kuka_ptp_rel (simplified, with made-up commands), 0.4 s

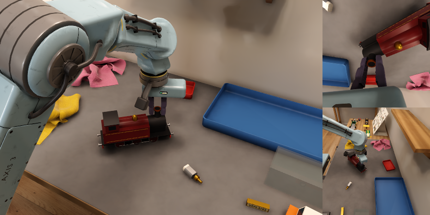R joints 31 29 31 93 -37 74 -42, 565 -87 98, -1 -1 -100, -43 90 0, 19. Torso joints 357. Base. Camera 56 -373 563, 70 36 -62, 47 -88 2

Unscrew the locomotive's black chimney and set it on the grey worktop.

PTP_REL {A1 7.57, A2 2.10, A3 10.69, A4 0.56, A5 -6.64, A6 2.02, A7 -42.14}
GRIP(0.0)
